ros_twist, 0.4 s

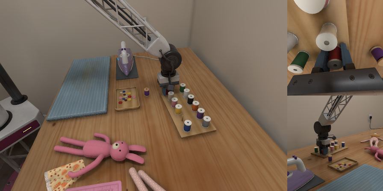R 695 646 34, 0 0 -100, -67 -74 0, 27. Camera 1018 73 539, -50 59 -63, 79 61 -6

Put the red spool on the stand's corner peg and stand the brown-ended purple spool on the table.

twist: {linear: {x: 0.001, y: 0.003, z: -0.004}, angular: {x: 0.00, y: 0.00, z: 0.00}}
gripper: {position: 0.052}
